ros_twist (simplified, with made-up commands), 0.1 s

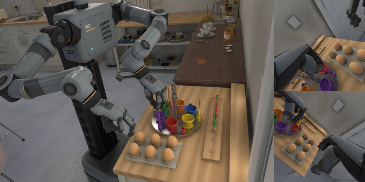R 521 -378 166, 0 0 -100, 94 34 0, 67, tips 16 5 123, 27 88 125, 6 89 125, -13 40 66. L 549 -171 141, 7 1 -100, -99 11 -7, 0, tips 17 -39 123, 24 -52 124, 6 -54 124, -13 -42 57. Base. Camera 971 -782 655, -56 66 -50, 81 57 -14

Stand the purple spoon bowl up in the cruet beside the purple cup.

right_twist: {linear: {x: 0.000, y: 0.000, z: 0.000}, angular: {x: 0.00, y: 0.00, z: 0.00}}
right_gripper: {position: 0.067}
right_thumb: {thumb_x: 0.000, thumb_y: 0.000, thumb_z: 0.000}
right_index: {index_x: 0.000, index_y: 0.000, index_z: 0.000}
right_middle: {middle_x: 0.000, middle_y: 0.000, middle_z: 0.000}
right_ring: {ring_x: 0.000, ring_y: 0.000, ring_z: 0.000}
left_twist: {linear: {x: -0.002, y: 0.006, z: -0.024}, angular: {x: 0.00, y: 0.00, z: 0.00}}
left_gripper: {position: 0.000}
left_thumb: {thumb_x: 0.000, thumb_y: 0.000, thumb_z: 0.000}
left_index: {index_x: 0.000, index_y: 0.000, index_z: 0.000}
left_middle: {middle_x: 0.000, middle_y: 0.000, middle_z: 0.000}
left_ring: {ring_x: 0.000, ring_y: 0.000, ring_z: 0.000}
cmd_vel: {linear: {x: 0.000, y: 0.000}, angular: {z: 0.00}}
